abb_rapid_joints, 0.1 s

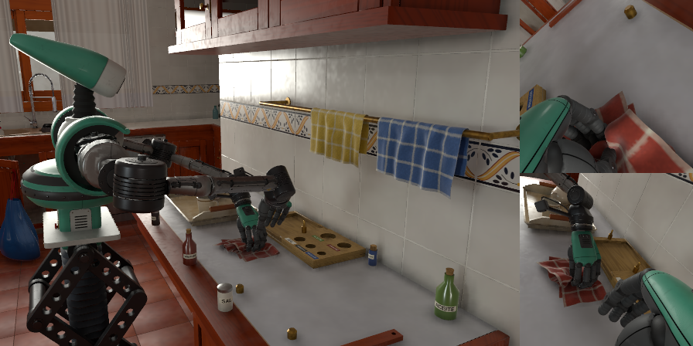R joints 99 88 -105 101 137 -60 -49, 410 -319 178, -15 34 -93, 64 75 17, 36, tips 15 21 124, 21 72 125, 4 73 125, -12 73 122, -28 75 109. L joints 72 17 -91 73 98 -47 -41, 475 -81 13, -1 -1 -100, -5 100 -1, 5, tips 18 -48 116, 21 -64 123, 4 -72 123, -12 -78 121, -27 -80 109. Torso joints 333. Base. Camera -86 -1313 591, 43 87 -23, 90 -45 -1
T_ROB_R: MoveAbsJ [99.4,88.5,-104.9,100.7,137.2,-60.2,-49.1], vmax, fine, tool0;
T_ROB_R: g_MoveTo 36.0;
T_ROB_R: Set_thumb [15.2,21.4,124.3];
T_ROB_R: Set_index [21.1,72.2,125.4];
T_ROB_R: Set_middle [4.0,72.6,125.1];
T_ROB_R: Set_ring [-12.4,73.0,121.8];
T_ROB_R: Set_little [-27.9,74.6,109.2];
T_ROB_L: MoveAbsJ [72.4,17.4,-91.3,73.3,97.7,-46.9,-41.1], vmax, fine, tool0;
T_ROB_L: g_MoveTo 5.5;
T_ROB_L: Set_thumb [18.1,-47.6,115.9];
T_ROB_L: Set_index [20.5,-64.0,123.0];
T_ROB_L: Set_middle [4.0,-72.1,123.2];
T_ROB_L: Set_ring [-12.2,-78.4,121.3];
T_ROB_L: Set_little [-27.4,-80.1,108.7];
Set_torso [333.2];
Set_base [0.0,0.0,0.0];

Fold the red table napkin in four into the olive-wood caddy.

T_ROB_R: MoveAbsJ [99.4,88.4,-104.9,100.7,137.2,-60.2,-49.1], vmax, fine, tool0;
T_ROB_R: g_MoveTo 36.1;
T_ROB_R: Set_thumb [15.2,21.3,124.3];
T_ROB_R: Set_index [21.2,72.1,125.4];
T_ROB_R: Set_middle [3.8,72.2,125.1];
T_ROB_R: Set_ring [-12.4,73.2,121.8];
T_ROB_R: Set_little [-27.8,74.4,109.2];
T_ROB_L: MoveAbsJ [72.3,17.3,-91.3,73.2,97.8,-46.9,-41.2], vmax, fine, tool0;
T_ROB_L: g_MoveTo 35.0;
T_ROB_L: Set_thumb [15.1,-19.6,123.9];
T_ROB_L: Set_index [20.5,-81.0,126.0];
T_ROB_L: Set_middle [4.0,-84.1,125.2];
T_ROB_L: Set_ring [-12.2,-86.4,122.3];
T_ROB_L: Set_little [-27.4,-86.1,109.7];
Set_base [0.0,-0.1,0.0];
